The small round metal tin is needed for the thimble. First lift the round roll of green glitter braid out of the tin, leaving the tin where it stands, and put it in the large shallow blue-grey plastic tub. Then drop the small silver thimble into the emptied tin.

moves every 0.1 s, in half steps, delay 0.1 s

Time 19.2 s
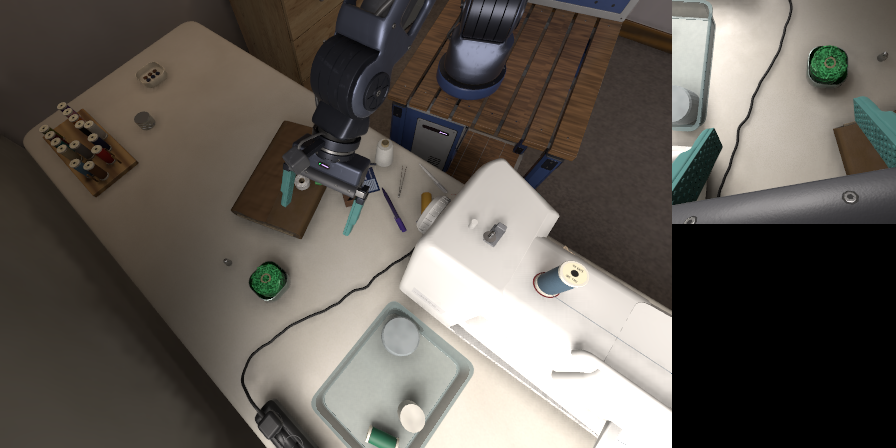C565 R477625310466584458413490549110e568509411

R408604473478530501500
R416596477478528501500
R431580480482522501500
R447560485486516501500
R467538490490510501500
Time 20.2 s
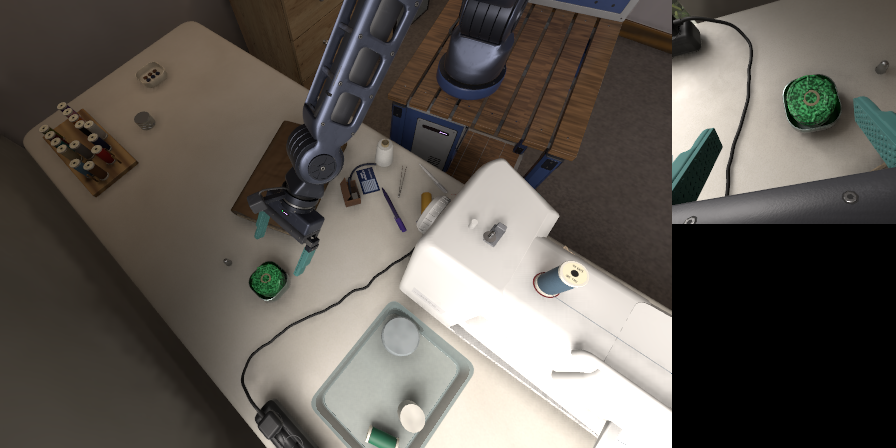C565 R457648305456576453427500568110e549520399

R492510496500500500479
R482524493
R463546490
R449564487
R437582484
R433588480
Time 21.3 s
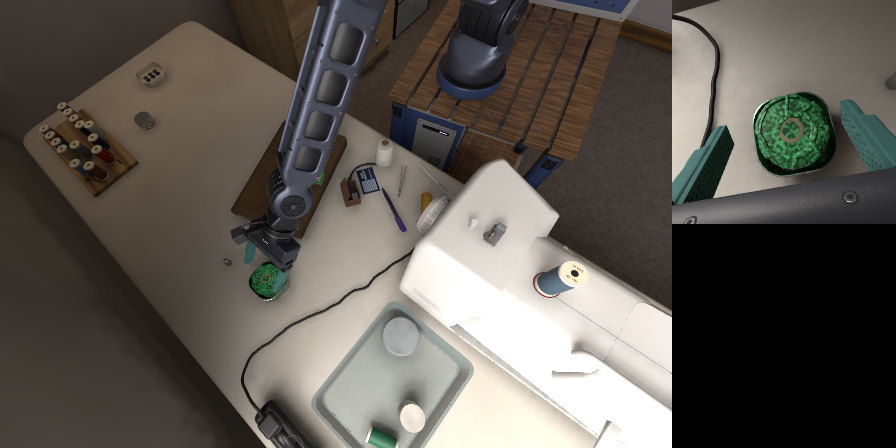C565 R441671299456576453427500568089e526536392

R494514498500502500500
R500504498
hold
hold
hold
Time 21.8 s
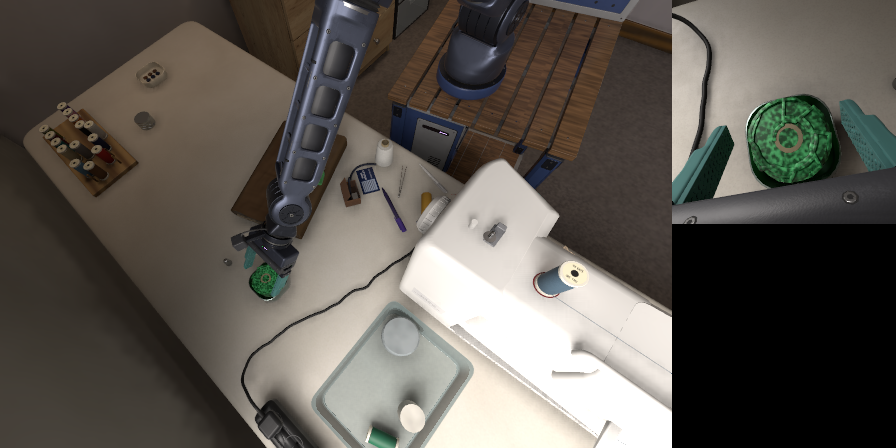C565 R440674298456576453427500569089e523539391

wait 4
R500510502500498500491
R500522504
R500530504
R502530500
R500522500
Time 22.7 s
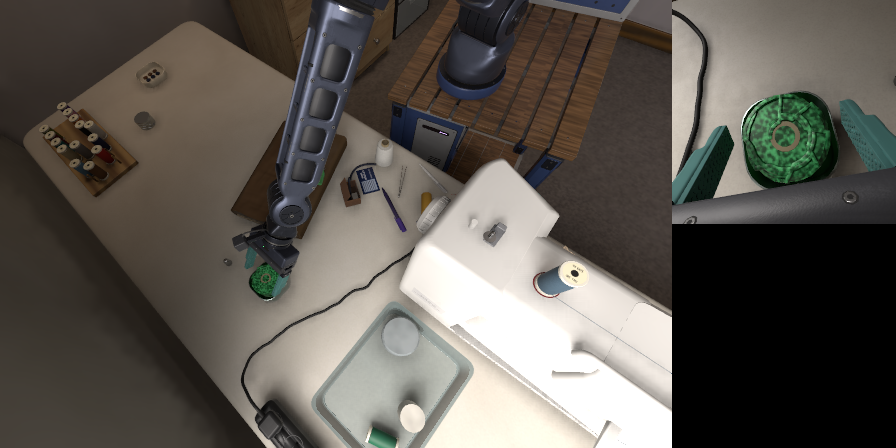C565 R440678298456576453427500568082e520541391

hold
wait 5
R500500500500500500460
R500500500500500500460
R500500500500500500460
hold
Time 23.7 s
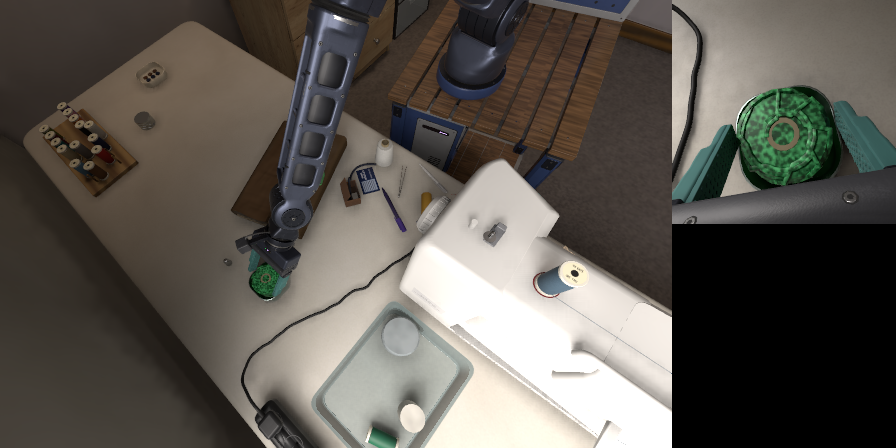C565 R440680298456576453427500568080e518542391

hold
R500498500500500500490
R500498500500500500490
R500500500500500500490
R500500500
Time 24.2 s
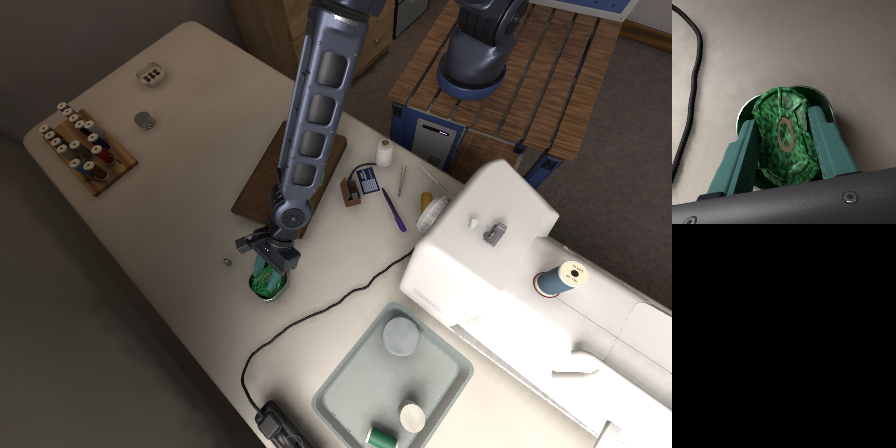C565 R440680298456576453427500568050e519542391

R500500500500500500490
R500500500500500500490
hold
R500492500
R500476500500500500491
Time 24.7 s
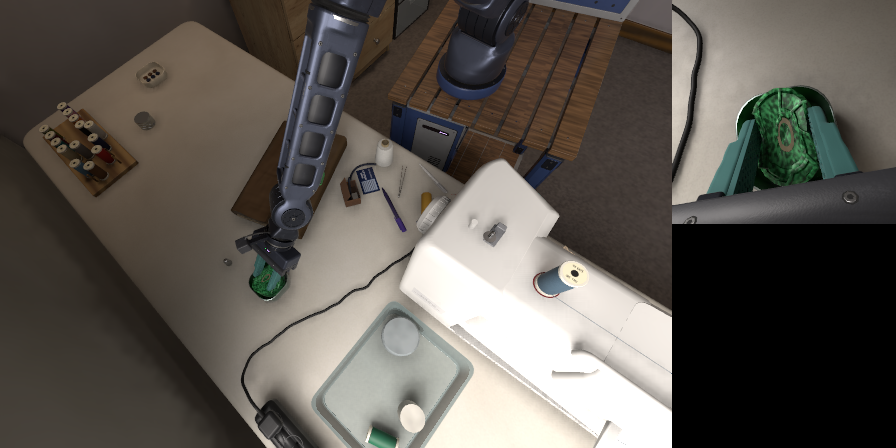C565 R440680298456576453427500568040e518542391

R500454500
R500434500
R500426500
R500432500
R500450500
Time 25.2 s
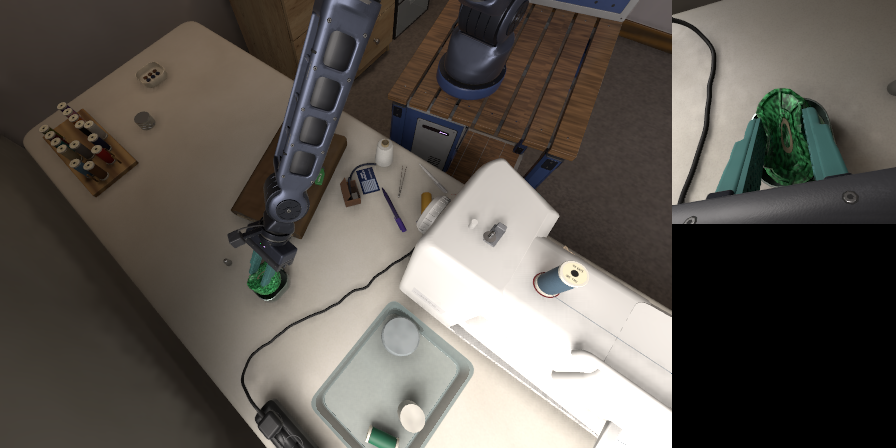C565 R440668298456576453427500568032e526536392

hold
hold
hold
hold
hold
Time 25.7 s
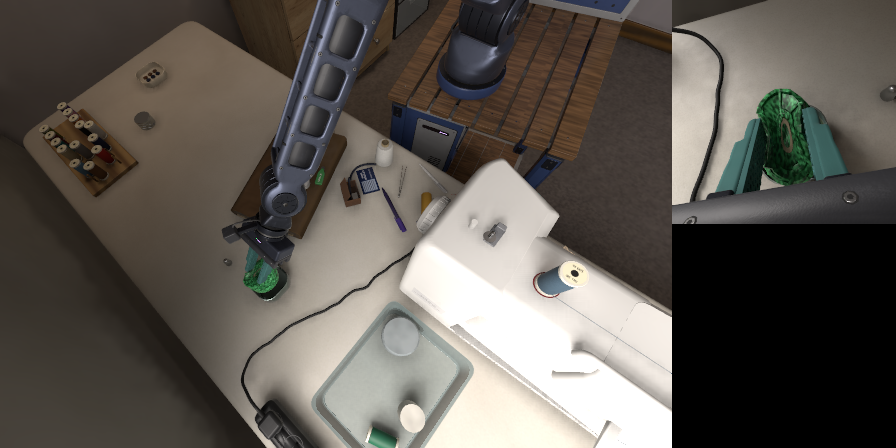C565 R440665298456576453427500568032e529534392

hold
R502498500
R511492489500496500500
R525482477500490500500
R545474453500480500500
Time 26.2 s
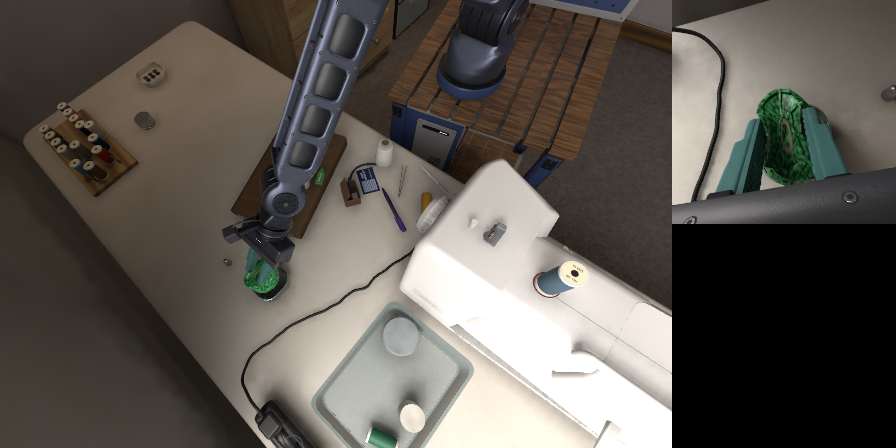C565 R441664297457576452425500567032e529534392

R564468434500470500500
R585472413500462500500
R598480400498456500500e479504513
R606490394498454500500e470514506
R608496391498454500500e466522500
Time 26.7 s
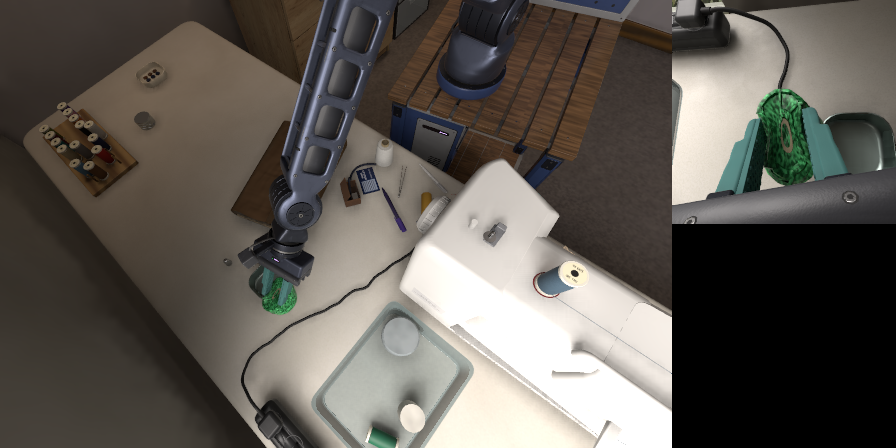C565 R457659281470576443411500546032e528533394

R612496389498454500500e469528490
R612498391498454500500e471532482
R612500389500452500500e473536476
R610498391500452500500
R610500391500454500500
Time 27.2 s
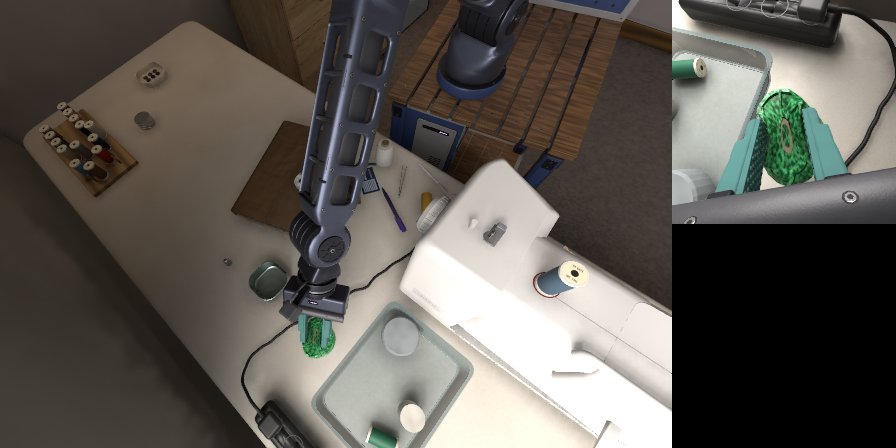C565 R480659259490576436401500515032e523539389

R610500393498454500500
R602508402498458500500
R589516415498460500500
R566542438498464500500
R546566459498466500500
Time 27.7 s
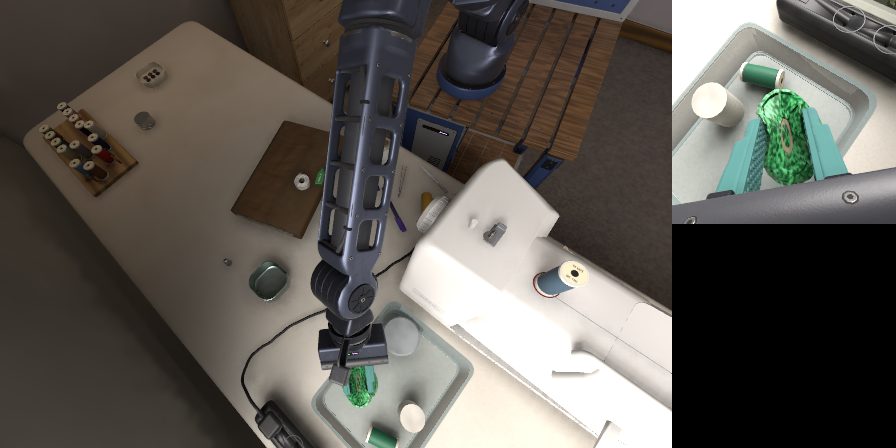C565 R498661241507576435401499489032e522547382

R527584478498468498500
R514586491500472498500
R506576498500480498500
R502558500500488500538
R500536502e476530499
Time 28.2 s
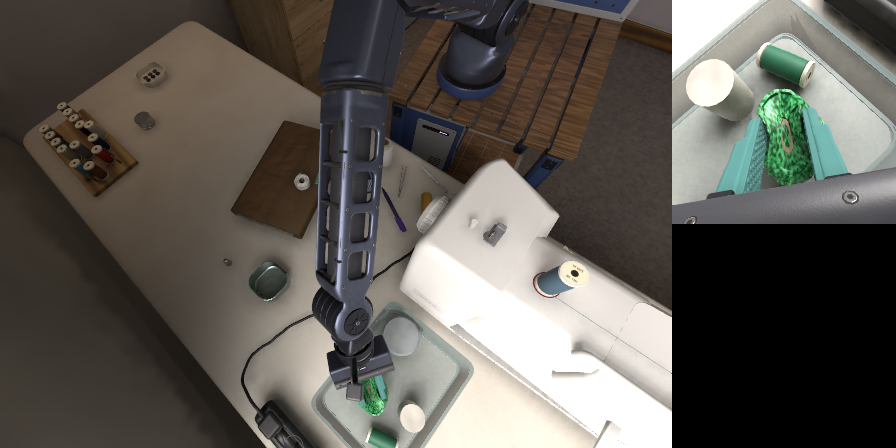C565 R502677237520575438405500469032e510564377

hold
hold
R502500500
hold
hold
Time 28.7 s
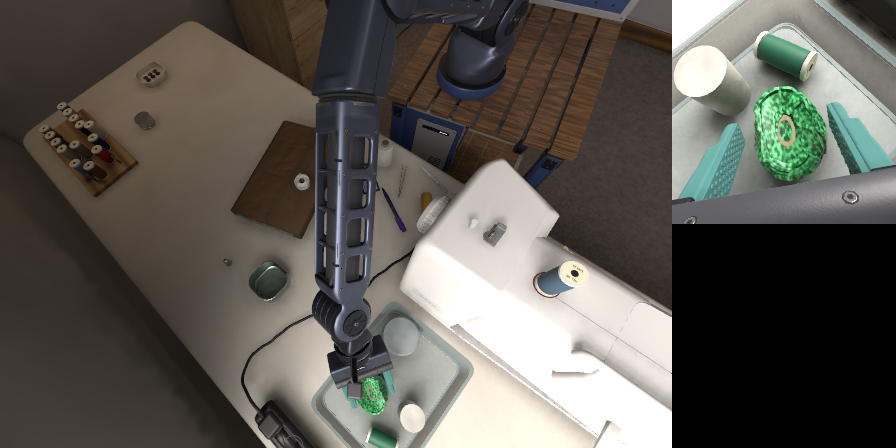C565 R503680237521576438405500468070e508566377

R500500500
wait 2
R498484502500506500500
R494468504500510500500
R487444511500516500500
R475430520500522500475
R458434537502526500500
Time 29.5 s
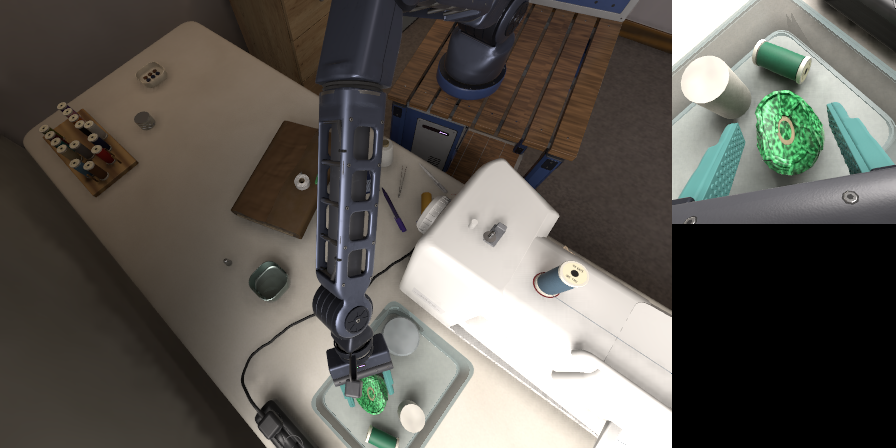C565 R501673239516575436403500476070e512559379

R443448555502530500500
R420472575502534500500
R407488590502536500500
R400500598502538498500
R398504602504540498500
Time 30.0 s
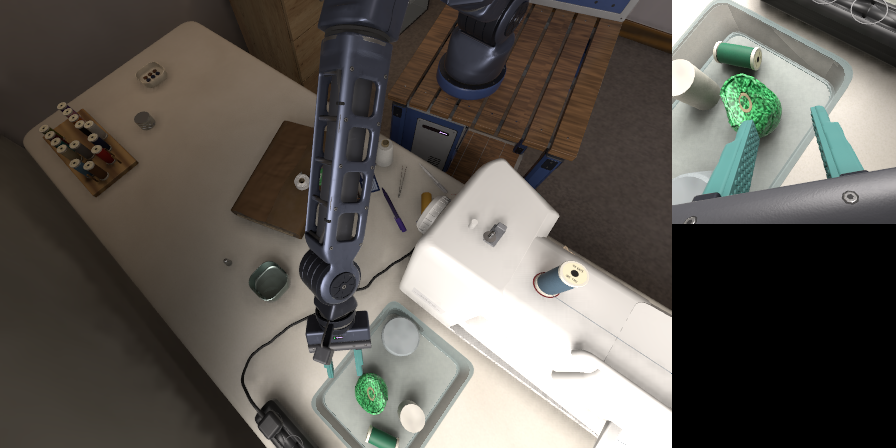C565 R486667253502576435400501498045e515548387

R394504602504540500500
R396504602504540500500
R394504604502540500500
R394504604502540500500e502474536
R396504604502540500500e506476530
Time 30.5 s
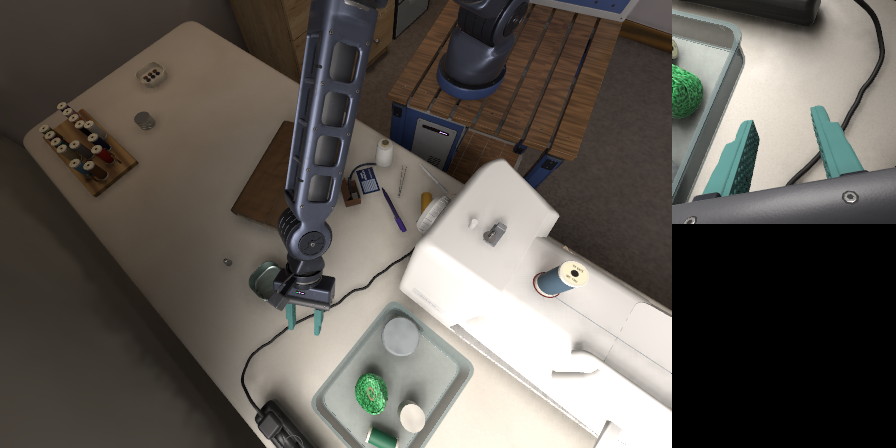C565 R464667273484577438403501526045e516541395

R396504604504540500500e509478521
R396504604504540500500e513480515
R396502604504540500500e515482509
R396504604502540500500e514486503
R396508604502540500500e514492497
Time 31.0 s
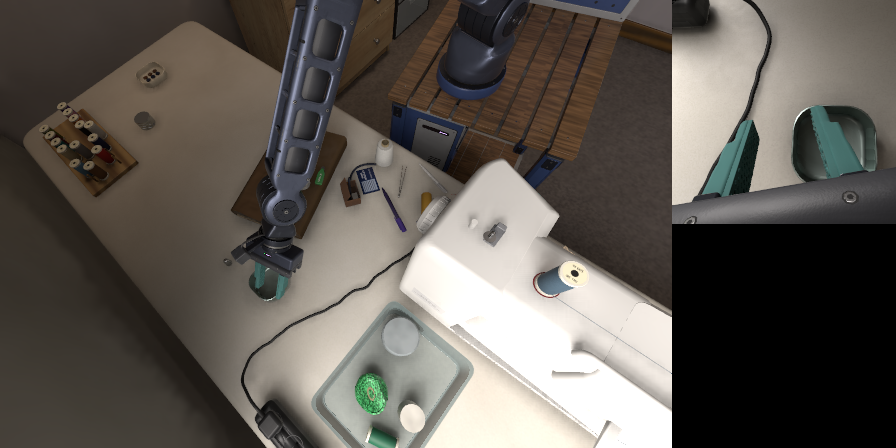C565 R443668294469579447414501551045e517537399

R398514604502540500500e512498491
R400518604504540500500e507504486
R409522596504538500500e503510482
R419524585502534500500e501514480
R438524566502526500500
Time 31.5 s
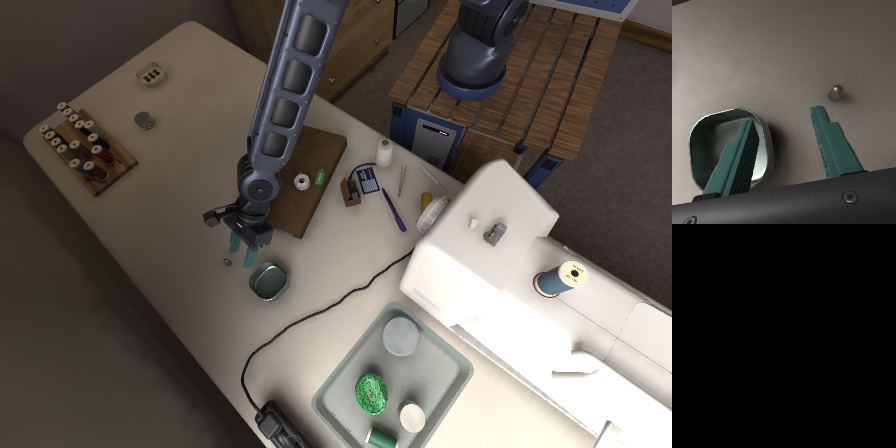C565 R426671312457580457429500571045e518537398

R455520549502518500500
R475512525
R487504513500506500500
hold
hold
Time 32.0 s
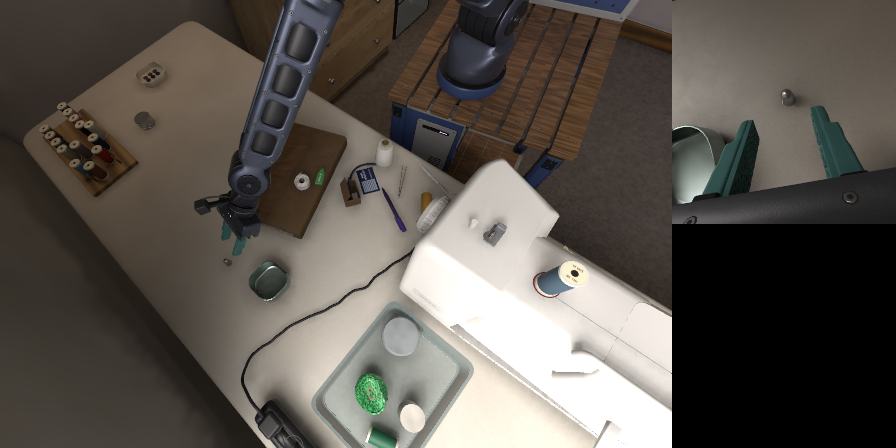C565 R418674320453580462437500578045e518539395

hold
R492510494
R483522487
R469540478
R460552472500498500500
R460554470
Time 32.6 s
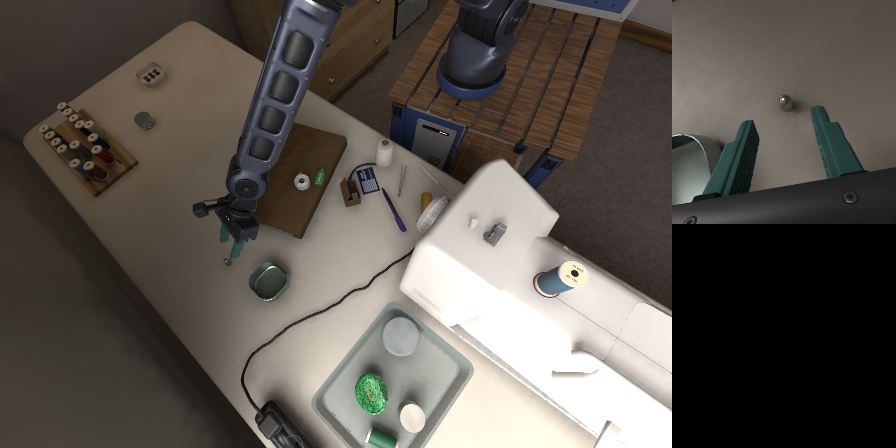C565 R415678318453580462437500578045e514545392

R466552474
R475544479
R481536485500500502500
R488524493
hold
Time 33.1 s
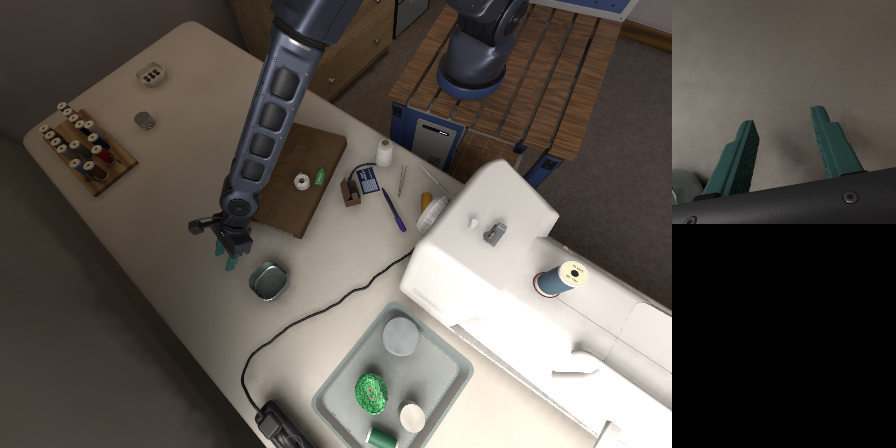C565 R409688314453580462437500577045e508553389

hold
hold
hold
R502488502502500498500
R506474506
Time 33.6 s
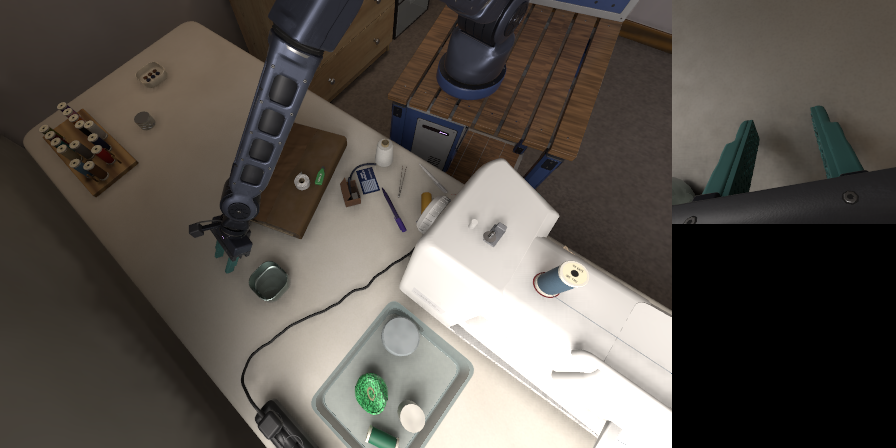C565 R408689313453580462437500577045e508554388

R513458515504500496500
R522450527506500494500
R533456544506500492500
R543472556508500492500
R544494562506502492500
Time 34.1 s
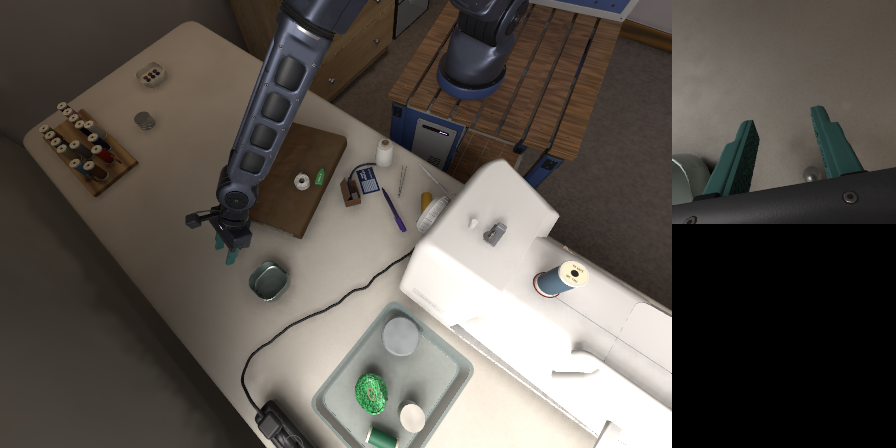C565 R412681318456582464437500577045e514548388

R539512550506500494500
R522528535
R509540515
R498544504
R496540496500500498500
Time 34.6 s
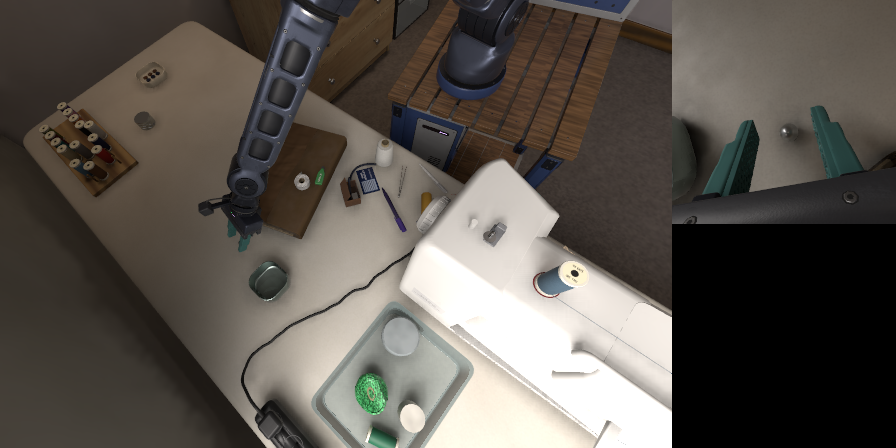C565 R417686326459585467437500578045e514545392

R496526496
R498512498
hold
hold
hold
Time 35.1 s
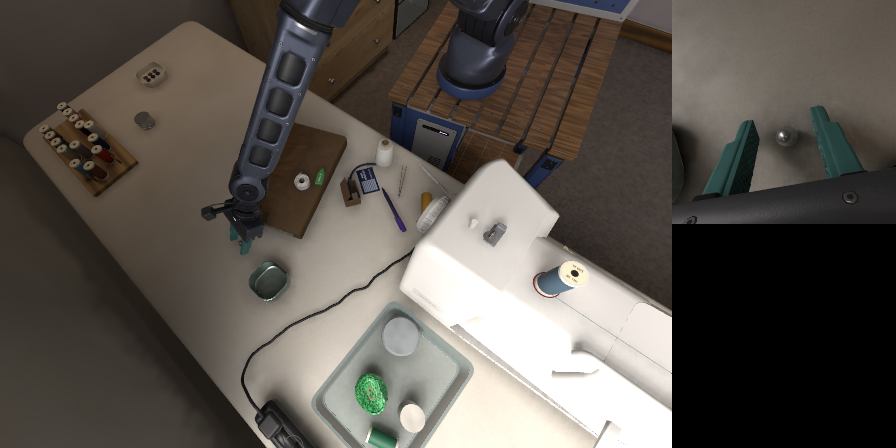C565 R417689326459585467437500578045e512547392

R500500500500500500460
R500500500500500500460
R500500500500500500460
hold
R500500500500500500470
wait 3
R500486500
R500470500500498500500e512484507
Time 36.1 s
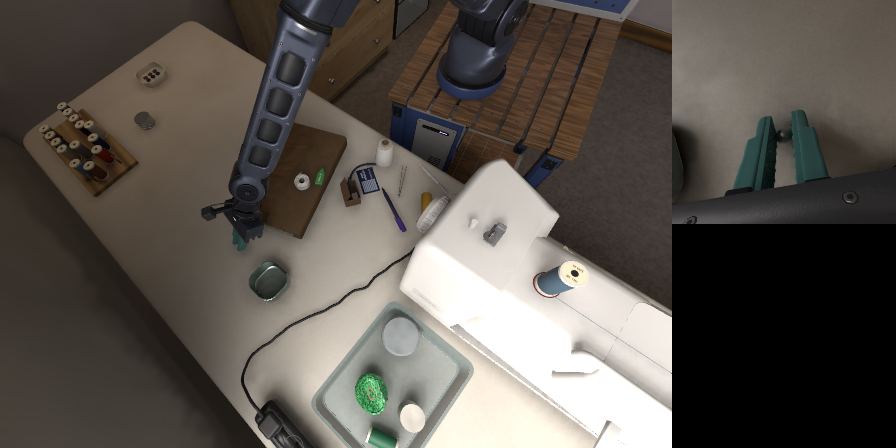C565 R417689326459585467437500578014e512547392

R502444498500496500500e523470513
R504428494500492500500e531462516
R513424481500492500500e539462508
R526436466500492500500
R543458445500492500500
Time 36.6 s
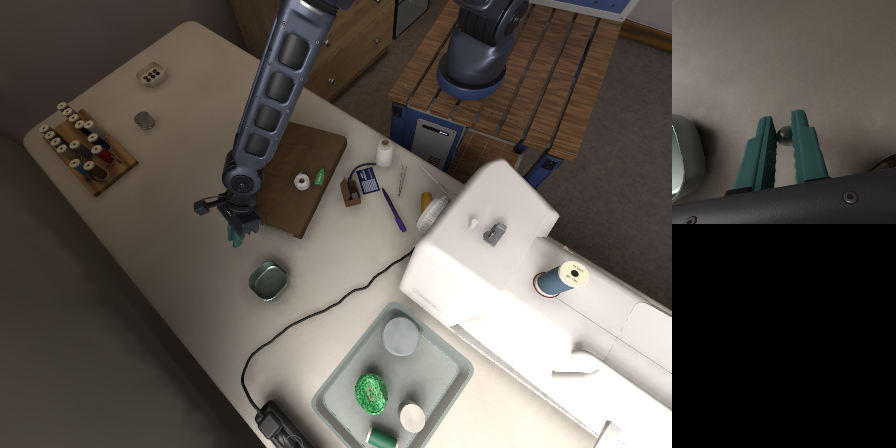C565 R418678324461585465434500575014e518540394

R558480426500490502500
R569496412500488502500
R576504403500488502500
R573508408500490500500
R565508416500490500500
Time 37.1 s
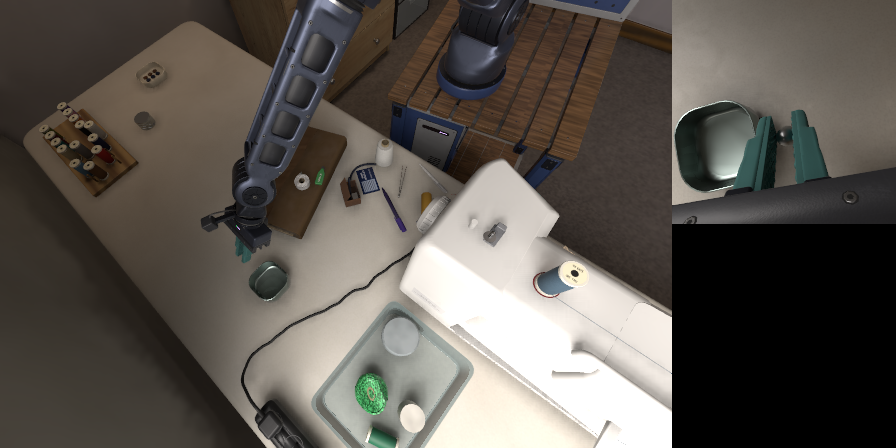C565 R429674311462585463429500571014e525540387

R550506435500492500500
R537504454500494500500
R523502475
R511500487
hold
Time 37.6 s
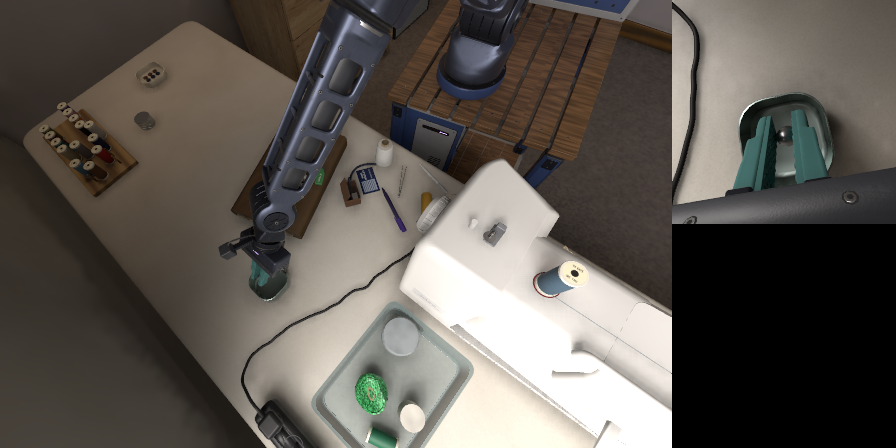C565 R439676298464585461426500567014e532542380

hold
R500516500
R500532500
R500548500
R500554500
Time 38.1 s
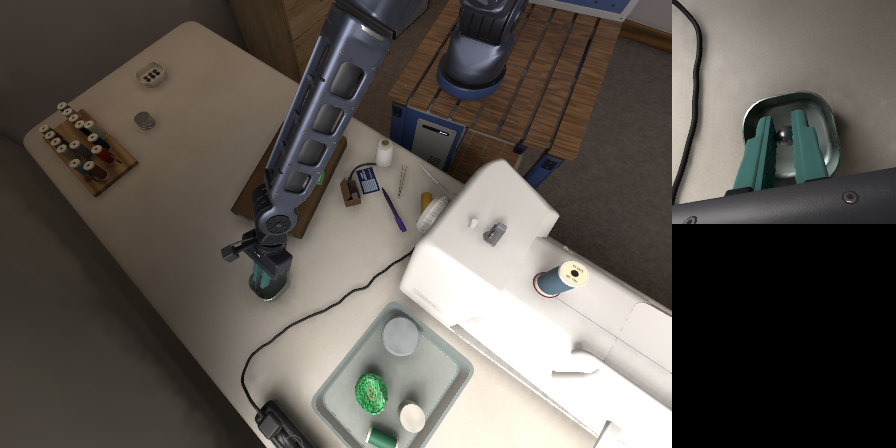C565 R439678297464585461426500567014e530543379

R502552500500498498500
R502546500500498498511
R500528502
hold
hold
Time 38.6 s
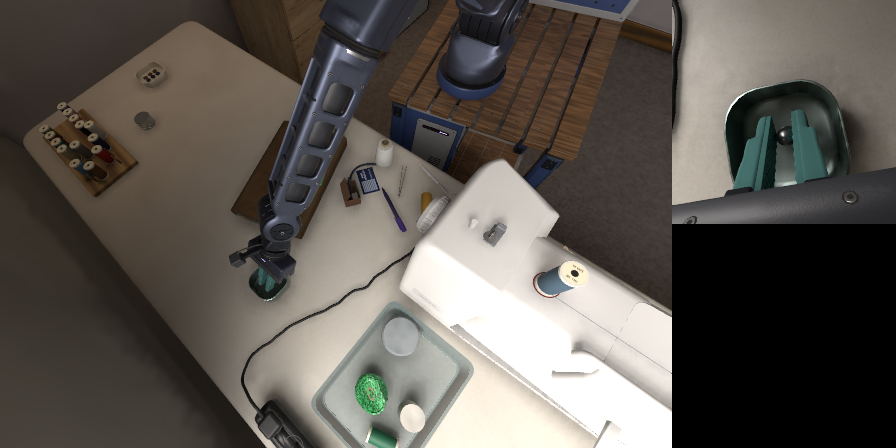C565 R439687297465585460425500566014e525547379

hold
hold
hold
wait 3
R500486500
R502470502500500500540
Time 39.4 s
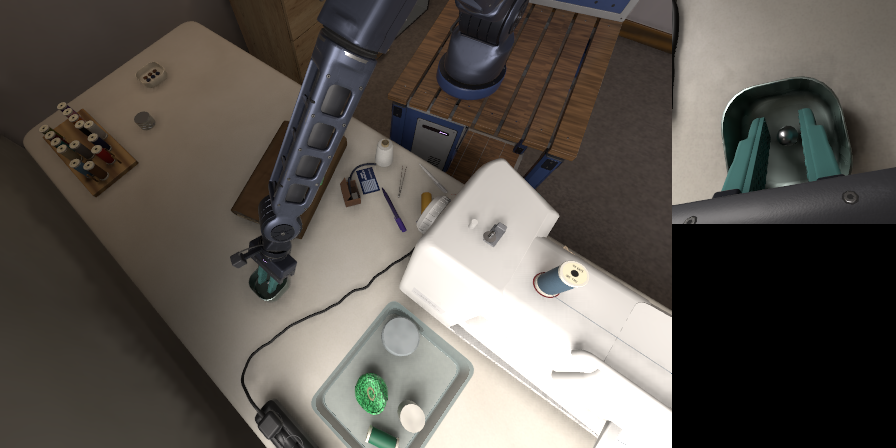C565 R439688297465585460425500566025e525547379

R506448506500500500540e525468515
R511430511500500502540e535456522
R519412521500500502540
R530406532500500502535
R534408538
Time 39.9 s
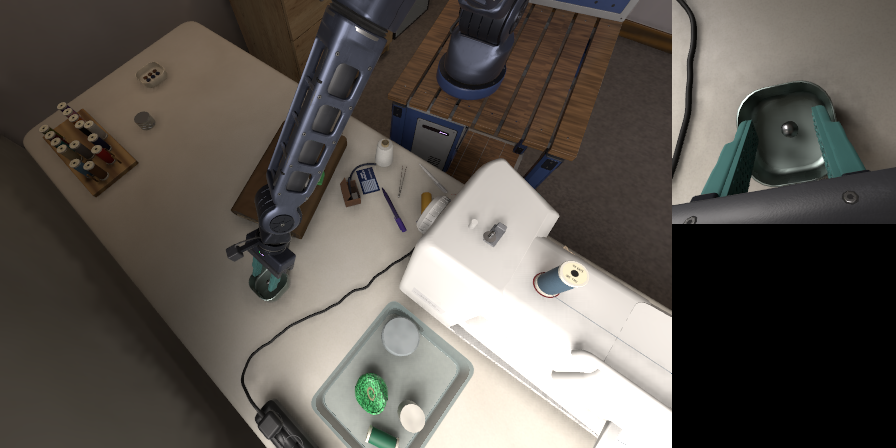C565 R441676299465585460425500566065e532538384

R534418540
R530436532
R522452525
R513474515
R506486506
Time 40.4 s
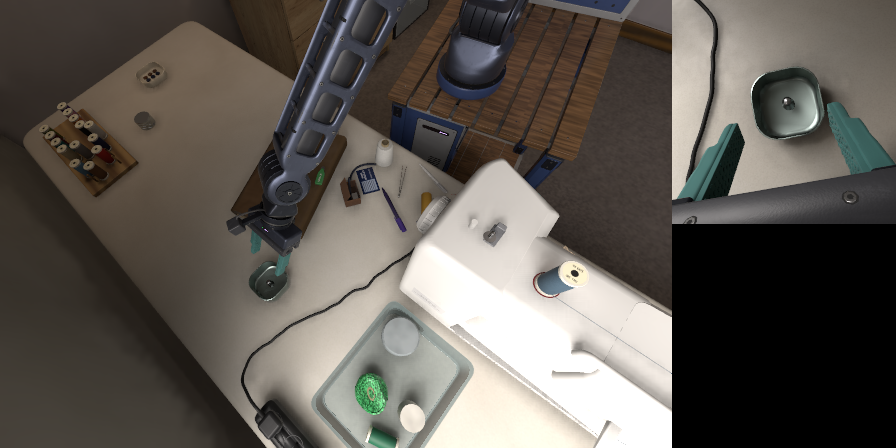C565 R447662306464585460425500566070e540529390

hold
hold
hold
hold
hold
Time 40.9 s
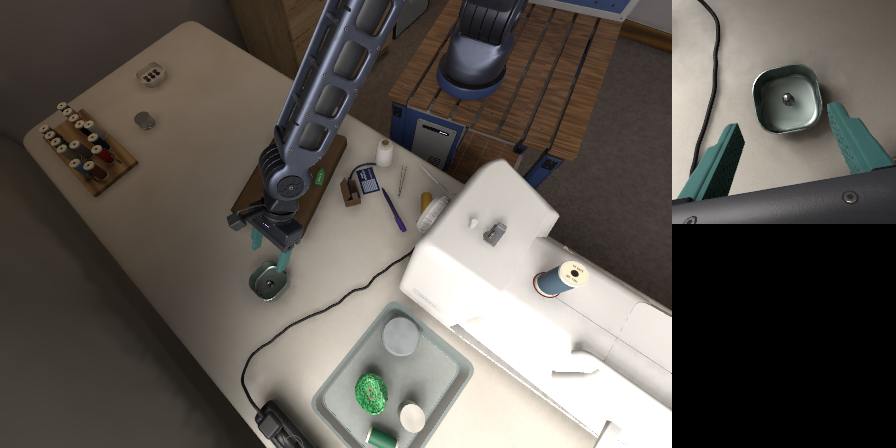C565 R448661307464585460425500566070e541528390

hold
hold
hold
hold
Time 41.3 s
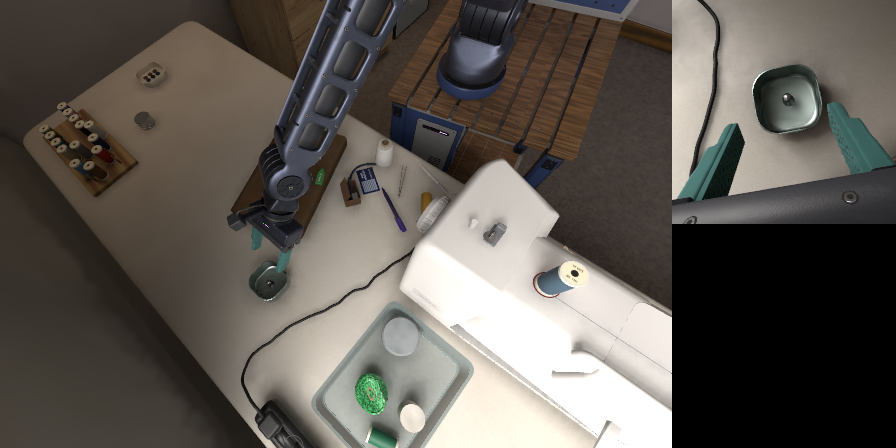C565 R448661307464585460425500566070e541528390

hold
hold
hold
hold
hold
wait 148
done
